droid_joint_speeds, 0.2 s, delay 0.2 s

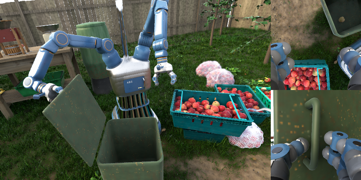R joints 55 47 -4 73 61 84 37, 467 -482 806, 63 72 -29, -10 -29 -95, 22, tips 0 -23 116, 15 22 118, -15 22 118. L joints -17 35 -9 115 129 -18 -78, 512 106 783, 37 -5 -93, -62 -76 -20, 76, tips 0 50 116, 15 -48 118, -16 -49 118. Torso joints 21. Camera 1211 -261 1176, -85 22 -49, 30 95 -10

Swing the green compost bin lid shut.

[-0.01, 0.00, 0.00, 0.00, 0.00, -0.01, 0.00, 0.94, 0.000, -0.001, -0.004, 0.000, -0.017, -0.002, 0.000, -0.017, -0.002, 0.00, 0.00, 0.00, -0.01, 0.00, 0.00, 0.00, 0.33, 0.000, 0.000, 0.000, 0.000, 0.000, 0.000, 0.000, 0.000, 0.000, 0.000]
